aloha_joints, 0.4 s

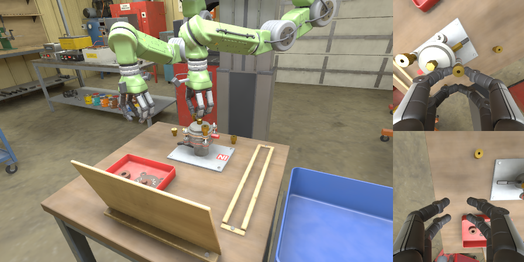R joints 3 -26 72 65 124 143 30, 450 -218 946, 0 1 -100, 0 100 1, 32, tips 18 -24 147, 18 24 147, -18 24 147, -18 -24 147. L joints -38 -41 96 47 134 128 -132, 361 -23 952, 0 -1 -100, -56 -83 0, 15, tips 19 15 146, 18 -16 146, -18 -6 142, -18 5 142. Torso joints 781. Base. Camera 973 296 1251, -77 -42 -47, -45 89 -5
[-0.665, -0.708, 1.672, 0.826, 2.346, 2.236, -2.298, 0.12, 0.019, 0.015, 0.146, 0.018, -0.016, 0.146, -0.018, -0.006, 0.142, -0.018, 0.005, 0.142, 0.057, -0.459, 1.259, 1.130, 2.160, 2.503, 0.529, 0.25, 0.018, -0.024, 0.147, 0.018, 0.024, 0.147, -0.018, 0.024, 0.147, -0.018, -0.024, 0.147, 0.781, 0.000, 0.000, 0.000]

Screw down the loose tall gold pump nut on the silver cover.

[-0.654, -0.700, 1.680, 0.805, 2.339, 2.235, -2.581, 0.00, 0.018, -0.006, 0.136, 0.018, 0.014, 0.131, -0.018, 0.013, 0.132, -0.018, -0.013, 0.132, 0.057, -0.458, 1.258, 1.129, 2.160, 2.503, 0.530, 0.25, 0.018, -0.024, 0.147, 0.018, 0.024, 0.147, -0.018, 0.023, 0.146, -0.018, -0.023, 0.146, 0.781, 0.000, 0.000, 0.000]
